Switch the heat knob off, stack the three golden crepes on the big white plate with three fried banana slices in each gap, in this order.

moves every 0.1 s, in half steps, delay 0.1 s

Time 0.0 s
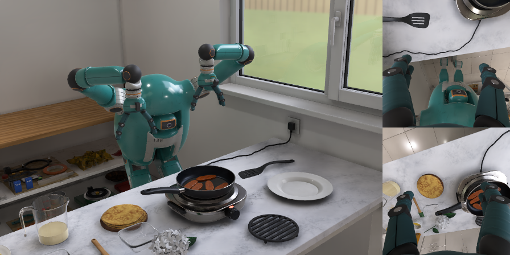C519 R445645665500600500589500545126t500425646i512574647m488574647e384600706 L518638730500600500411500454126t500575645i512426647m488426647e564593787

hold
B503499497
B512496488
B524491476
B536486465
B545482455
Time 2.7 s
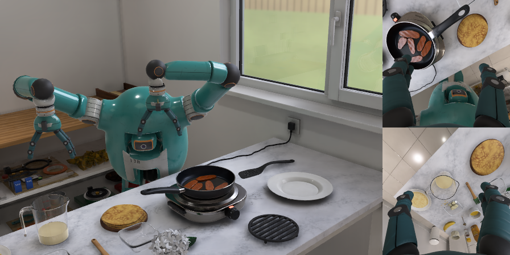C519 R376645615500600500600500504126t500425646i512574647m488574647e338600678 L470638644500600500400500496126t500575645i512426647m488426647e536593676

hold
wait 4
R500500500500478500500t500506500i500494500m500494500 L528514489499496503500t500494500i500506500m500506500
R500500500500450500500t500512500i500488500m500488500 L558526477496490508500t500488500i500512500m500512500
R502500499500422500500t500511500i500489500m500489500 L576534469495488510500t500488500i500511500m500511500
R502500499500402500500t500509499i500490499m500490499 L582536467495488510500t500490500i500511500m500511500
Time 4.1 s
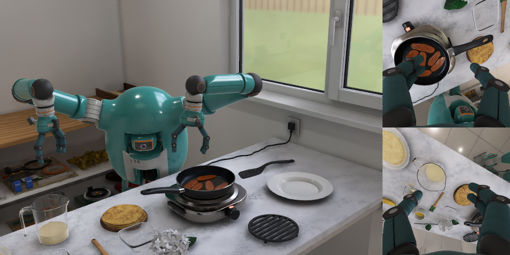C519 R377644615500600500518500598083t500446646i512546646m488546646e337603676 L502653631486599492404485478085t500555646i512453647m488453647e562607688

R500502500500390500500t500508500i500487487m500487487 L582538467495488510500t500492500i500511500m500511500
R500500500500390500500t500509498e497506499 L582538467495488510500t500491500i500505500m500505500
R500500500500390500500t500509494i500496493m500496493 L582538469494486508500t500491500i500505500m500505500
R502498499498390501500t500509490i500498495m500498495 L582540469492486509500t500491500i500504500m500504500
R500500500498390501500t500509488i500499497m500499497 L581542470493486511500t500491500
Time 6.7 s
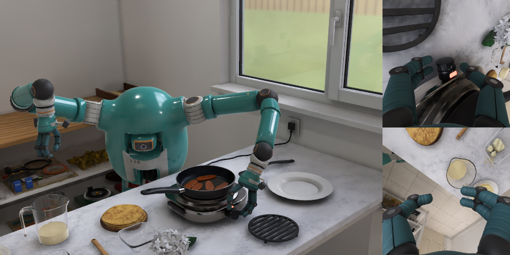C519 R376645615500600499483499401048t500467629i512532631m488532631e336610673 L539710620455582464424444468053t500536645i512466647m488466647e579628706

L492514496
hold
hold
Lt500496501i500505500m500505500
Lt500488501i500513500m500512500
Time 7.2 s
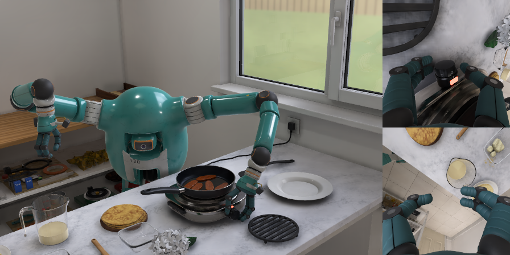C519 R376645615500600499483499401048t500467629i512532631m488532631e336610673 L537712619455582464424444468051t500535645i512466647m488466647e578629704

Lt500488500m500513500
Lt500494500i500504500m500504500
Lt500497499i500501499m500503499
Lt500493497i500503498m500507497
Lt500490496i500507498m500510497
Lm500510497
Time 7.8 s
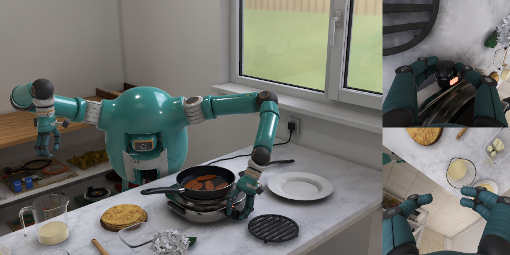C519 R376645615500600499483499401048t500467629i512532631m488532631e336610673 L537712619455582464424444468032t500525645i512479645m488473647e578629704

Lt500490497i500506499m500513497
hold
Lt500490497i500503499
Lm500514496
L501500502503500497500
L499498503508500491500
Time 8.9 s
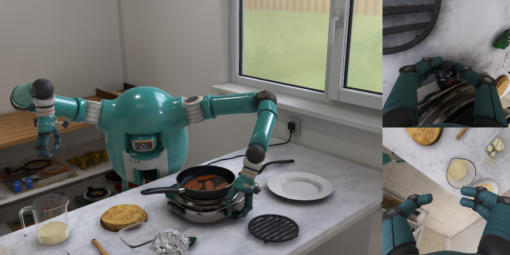C519 R376645615500600499483499401048t500467629i512532631m488532631e336610673 L537712619469592475416461462027t500523644i512485644m488473647e575627697

L496498499522500472500
L496498499522500472500
L496498499522500472500
L496498499522500472500
L496500499522500472500
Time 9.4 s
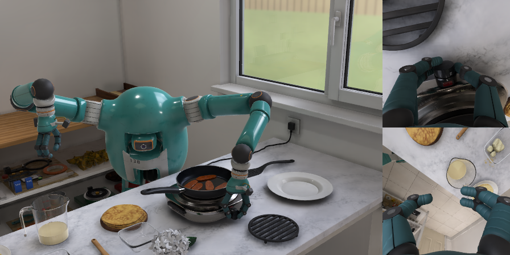C519 R376645615500600499483499401048t500467629i512532631m488532631e336610673 L537712618493600494410491457027t500523644i512485644m488473647e566625684

L495500497521500474500
L495500497521500474500
L495500497522500472500
L493500498522500472500e442498450
L493500498520500472500
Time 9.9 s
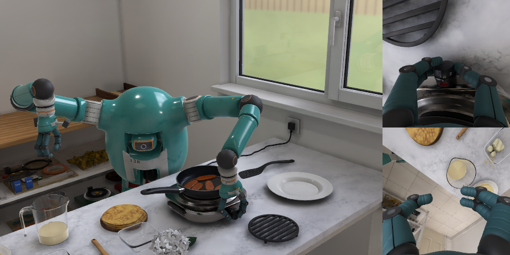C519 R376645615500600499483499401048t500467629i512532631m488532631e336610673 L537713618517597514412522458027t500523644i512485644m488472647e554625671

L493500498521500474500t500493499
L493500498519500475500m500517495
L495500497518500477500
L496500499515500481500
L496500499512500486500
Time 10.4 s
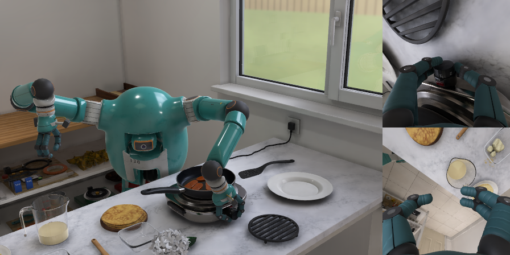C519 R376645615500600499483499401048t500467629i512532631m488532631e336610673 L536713618538587530419547464027t500523645i512485644m488473647e540629661

L498500501508500491500
hold
L498498501
hold
hold
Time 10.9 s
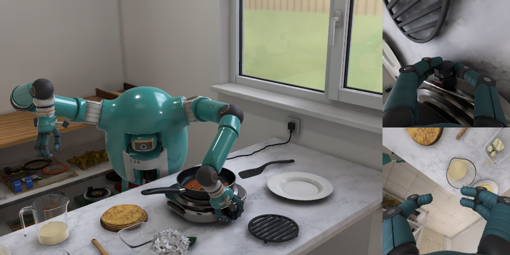C519 R376645615500600499483499401048t500467629i512532631m488532631e336610673 L536713618543584534422553467027t500524645i512485644m488473647e538630660

hold
Lm500513496
Lt500497499m500505499
Lt500501500i500499500m500499500
Lt500502500i500498500m500498500
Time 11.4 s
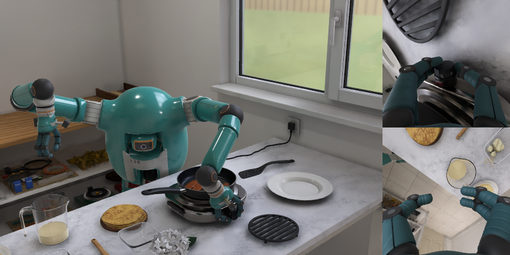C519 R376645615500600499483499401048t500467629i512532631m488532631e336610673 L536713618543584534422553467029t500524645i512485644m488472647e538630660

Lt500503500i500496500m500497500
Lt500504500i500495500m500496500
Lt500508500i500488502m500494500
Lt500506500i500488502m500497499
Li500490502m500500499
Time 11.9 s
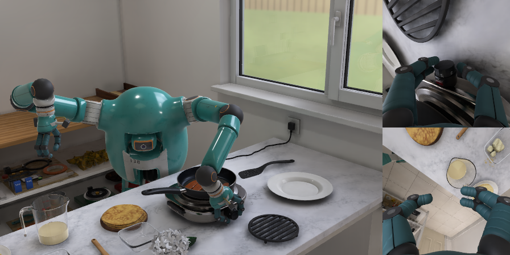C519 R376645615500600499483499401048t500467629i512532631m488532631e336610673 L536712618543584534422553467045t500532646i512474646m488466647e537630659

Li500494501
hold
L503500501492500509500
L503498503484500522500
L505498503478500528500
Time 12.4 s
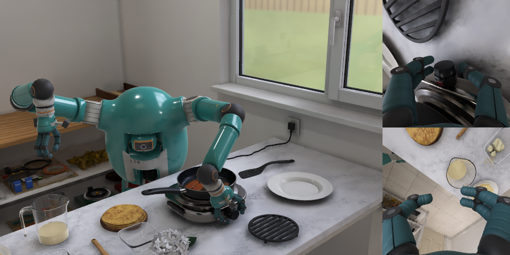C519 R376645615500600499483499401048t500467629i512532631m488532631e336610673 L536713618536589529418545464048t500533645i512469647m488467646e543628662

L505498503476500529500
L505498503478498528500
L503496503478498528500
L504498505478500528500
L504498505478500530500
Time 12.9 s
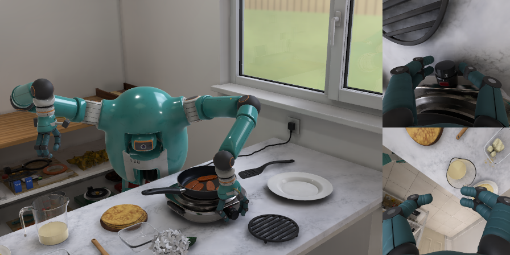C519 R376645615500600499483499401048t500467629i512532631m488532631e336610673 L537712618514598511411517457048t500533645i512469647m488467646e556625673

L505500503478500530500
L505500503476500529500
L505500503476500529500
L503500503478500528500
L506500504478500528500
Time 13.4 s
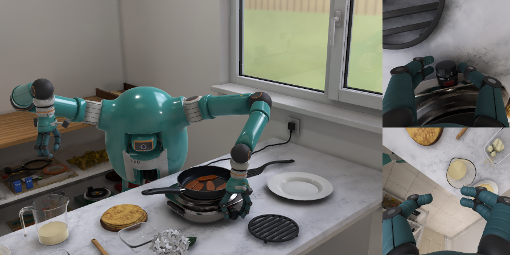C519 R376645615500600499483499401048t500467629i512532631m488532631e336610673 L537712619484598487412480458048t500533645i512469647m488467646e571626691

L503500503478500528500
L503500503485500519500
L503500501
hold
L499502498500500500500t500498500i500502500m500502500
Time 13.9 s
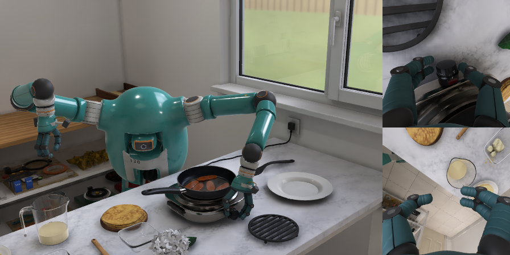C519 R376645615500600499483499401048t500467629i512532631m488532631e336610673 L537712619471593477416464461048t500533645i512469647m488467646e575627698

Lt500489500i500511500m500511500
Lt500488500i500512500m500512500
Lt500493500i500506500m500507500
Lt500499499i500498500m500499500
Lt500496498i500498499m500501499
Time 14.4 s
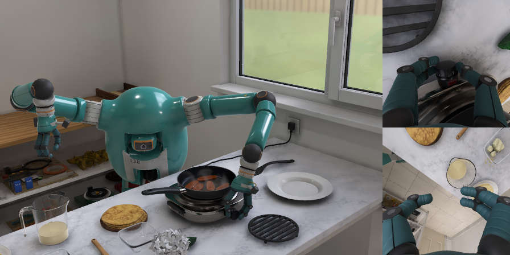C519 R376645615500600499483499401048t500467629i512532631m488532631e336610673 L537712619471593477416463461034t500527646i512477647m488474647e575628698

Lt500497498i500498499m500501499
L501500502t500492498i500505499m500506499
Lt500491498m500507498
Lt500490498i500506499m500508498
Lt500489497i500504499m500508498
Lt500488497i500504499m500510498
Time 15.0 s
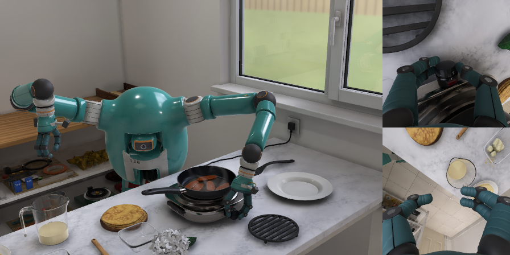C519 R376645615500600499483499401048t500467629i512532631m488532631e336610673 L537712619471593477416463461031t500526645i512481645m488474646e575628697

L503500501503500497500t500488496i500503499
L501500502506500494500t500487496i500503499m500511497e492490488
L501500502511500488500m500512497
L501498502513500483500
L500498500512500484500t500490497m500512497
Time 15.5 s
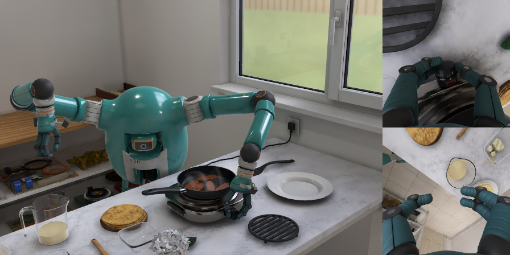C519 R376645615500600499483499401048t500467629i512532631m488532631e336610673 L537712619476595482414471459027t500524645i512485644m488474647e573626693

L500500500509500489500t500492498i500499501m500511497
L497500499508500491500t500496500i500496502m500509498
L497500499508500491500t500497500
L497500499506500492500
L497500499506500492500t500496499
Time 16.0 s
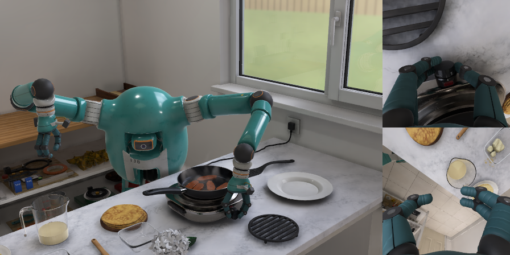C519 R376645615500600499483499401048t500467629i512532631m488532631e336610673 L537712619486599489411483457029t500524646i512482646m488473647e570625689

L497500499508500491500
L497500499508500491500
L497500499506500492500
L497500499506500492500
L497500499508500491500
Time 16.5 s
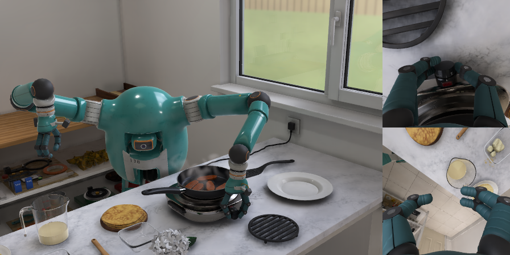C519 R376645615500600499483499401048t500467629i512532631m488532631e336610673 L537712619494600495410492457029t500524646i512482646m488473647e567625685

L497498499508500491500
L497500497512500486500
L497500497516500478500
L495500497519500475500
L495500497519500475500t500494498i500501499m500511497
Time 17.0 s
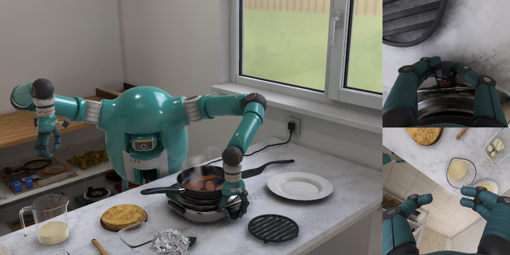C519 R376645615500600499483499401048t500467629i512532631m488532631e336610673 L537712619508599506410510457029t500524646i512482646m488473647e559625676

L497500497517500480500t500493498i500502499m500512497
L497498497510500486500t500492498i500503499m500513496
L497498499508500491500t500491497i500503499m500514496
L497498499506500492500t500490497i500503499m500515495
L497498499508500491500
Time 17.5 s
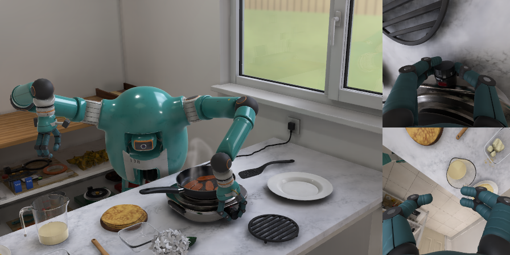C519 R376645615500600499483499401048t500467629i512532631m488532631e336610673 L537712618522596518413528459027t500523645i512485644m488473647e552626669

L497498499508498491500
L496498499510498486500
L496500499517500480500
L493500498520500477500
L493498498518500477500
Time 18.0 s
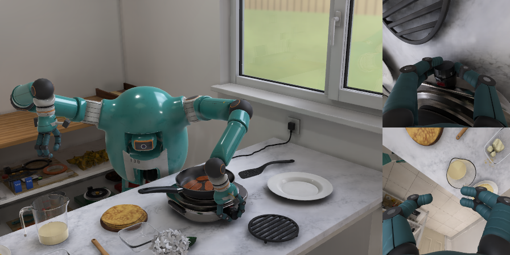C519 R377645615500600499483499401048t500467629i512532631m488532631e336610673 L537713618535590528418543463026t500523645i512486644m488473647e543629662

L494498500513500481500
L496498501512498486500t500491497m500514496
L496498501508498491500
Lm500517495
L499498503501500497500
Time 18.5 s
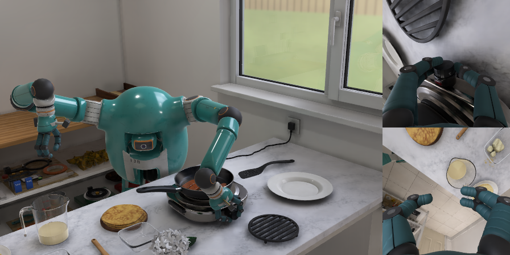C519 R376645615500600499483499401048t500467629i512532631m488532631e336610673 L536713618545582536424556468026t500522645i512486644m488472647e536632658

hold
hold
hold
hold
hold
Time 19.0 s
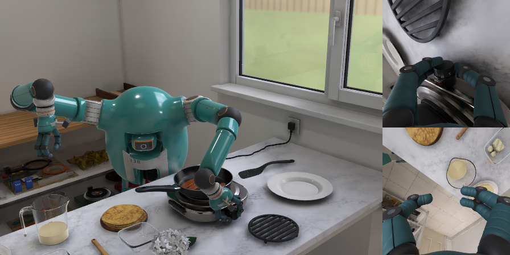C519 R376645615500600499483499401048t500467629i512532631m488532631e336610673 L536713618546581536424557469026t500522645i512486644m488472647e536632658

hold
hold
hold
Lt500494498m500513496
Lt500498500m500504499
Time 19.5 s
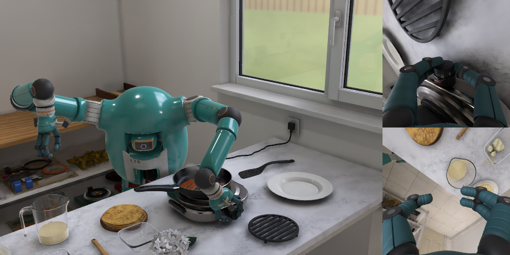C519 R376645615500600499483499401048t500467629i512532631m488532631e336610673 L536713618546581536424557469026t500522645i512486644m488472647e536632658

Lt500501500i500499500m500499500
Lt500502500i500498500m500498500
L498500501t500503500i500496500m500497500
Lt500504500i500495501m500496500e492496496
Lt500510500i500485502m500492499
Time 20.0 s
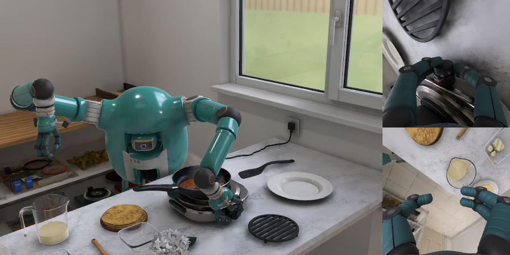C519 R376645615500600499483499401048t500467629i512532631m488532631e336610673 L536712618546581537424557468032t500525645i512484644m488468648e535631658

Li500485502m500492499
Li500488501m500497499
Lt500504500i500493501m500503500
L497496499m500505500
L488478489t500504501
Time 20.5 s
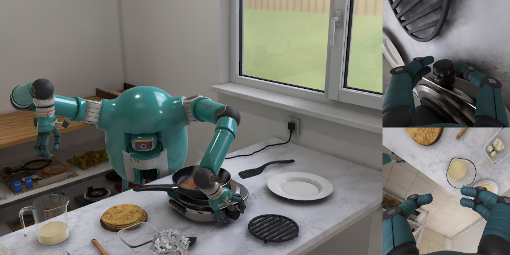C519 R376645615500600499483499401048t500467629i512532631m488532631e336610673 L536712618546581537425557468050t500533645i512468646m488462647e535631658

L479460482497500503500
L486452482491500511500t500501500
L502456487485500519500t500499500
L514464491481500525500
L517468494479500526500
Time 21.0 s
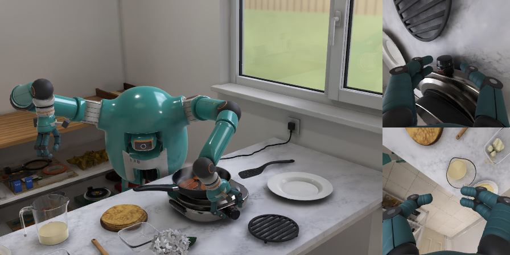C519 R376645615500600499483499401048t500467629i512532631m488532631e336610673 L534702614537588530419547464053t500536646i512467647m488466647e540624662

L517468494477500526500
L517468494478500528500
L517472494481500525500
L516478497484500522500
L508486498490500514500
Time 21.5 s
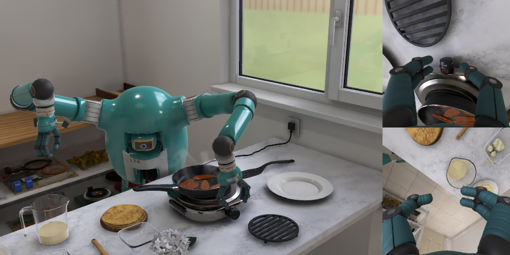C519 R376645615500600499483499401048t500467629i512532631m488532631e336610673 L538694612515598512411518458052t500535646i512467647m488466647e555619674

hold
hold
hold
hold
hold
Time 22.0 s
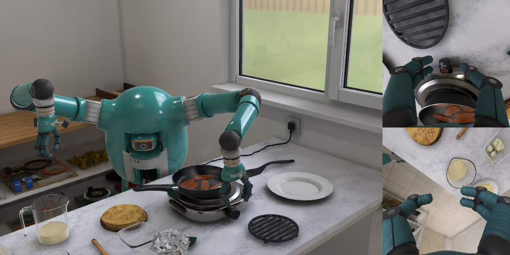C519 R376645615500600499483499401048t500467629i512532631m488532631e336610673 L538693612511599508411513457052t500535646i512467647m488466647e556619675

hold
hold
hold
hold
hold
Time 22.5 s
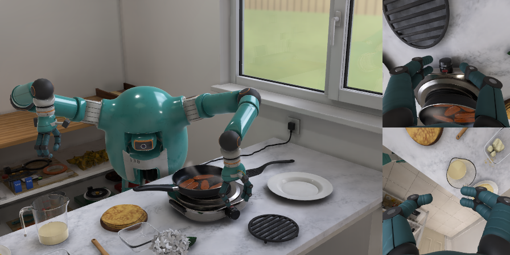C519 R376645615500600499483499401048t500467629i512532631m488532631e336610673 L538693612511599509411513457052t500535646i512467647m488466647e556619675

hold
hold
hold
hold
hold
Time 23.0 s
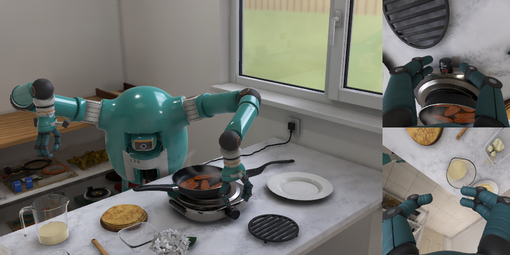C519 R376645615500600499483499401048t500467629i512532631m488532631e336610673 L538693612511599509411513457052t500535646i512467647m488466647e556619675

hold
hold
hold
hold
hold
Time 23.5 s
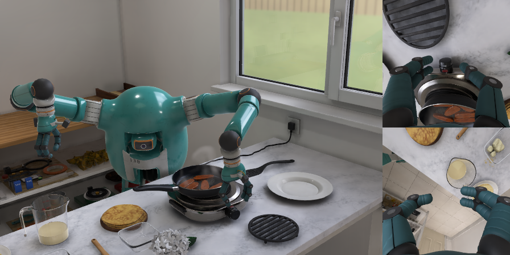C519 R376645615500600499483499401048t500467629i512532631m488532631e336610673 L538693612511599509411513457052t500535646i512467647m488466647e556619675

hold
hold
hold
hold
hold
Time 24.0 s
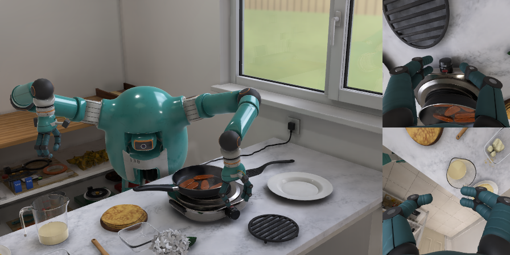C519 R376645615500600499483499401048t500467629i512532631m488532631e336610673 L538693612511599509411513457052t500535646i512467647m488466647e556619675

hold
hold
hold
hold
hold
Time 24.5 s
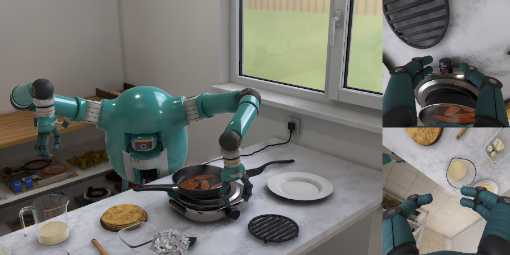C519 R376645615500600499483499401048t500467629i512532631m488532631e336610673 L538693612511599509411513457052t500535646i512467647m488466647e556619675

hold
hold
hold
hold
hold
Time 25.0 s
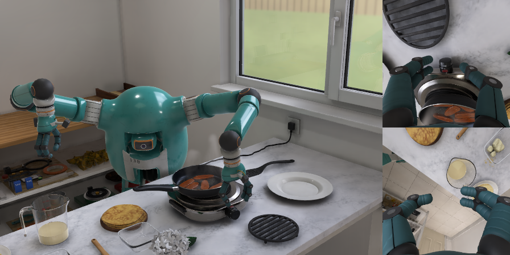C519 R376645615500600499483499401048t500467629i512532631m488532631e336610673 L538693612511599509411513457052t500535646i512467647m488466647e556619675

hold
hold
hold
hold
hold
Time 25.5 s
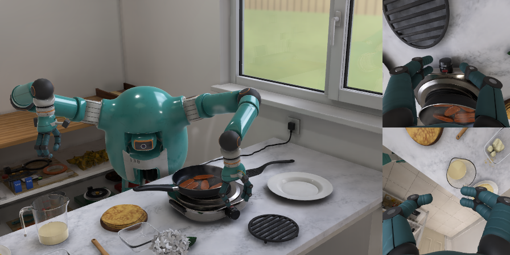C519 R376645615500600499483499401048t500467629i512532631m488532631e336610673 L538693612511599509411513457052t500535646i512467647m488466647e556619675

hold
hold
hold
hold
hold
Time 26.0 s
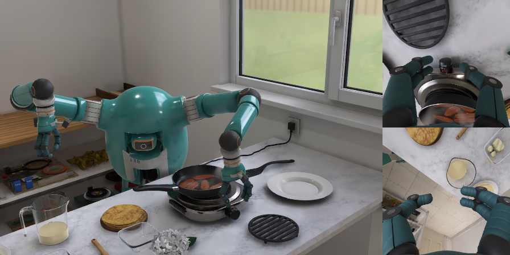C519 R376645615500600499483499401048t500467629i512532631m488532631e336610673 L538693612511599509411513457052t500535646i512467647m488466647e556619675

hold
hold
hold
hold
hold
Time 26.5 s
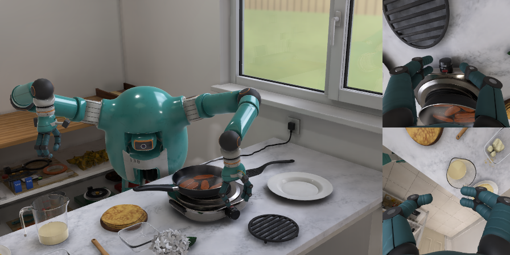C519 R376645615500600499483499401048t500467629i512532631m488532631e336610673 L538693612511599509411513457052t500535646i512467647m488466647e556619675

hold
hold
hold
hold
hold
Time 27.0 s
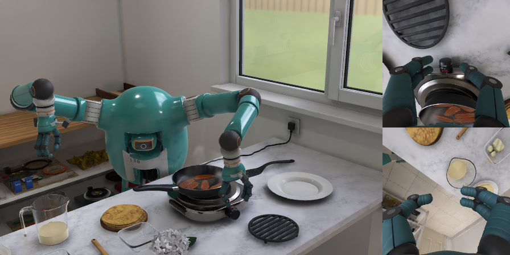C519 R376645615500600499483499401048t500467629i512532631m488532631e336610673 L538693612511599509411513457052t500535646i512467647m488466647e556619675

hold
hold
hold
hold
hold
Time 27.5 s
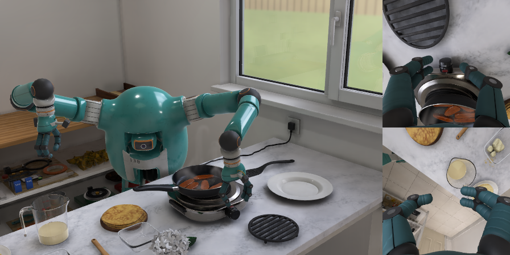C519 R376645615500600499483499401048t500467629i512532631m488532631e336610673 L538693612511599509411513457052t500535646i512467647m488466647e556619675

hold
hold
hold
hold
hold
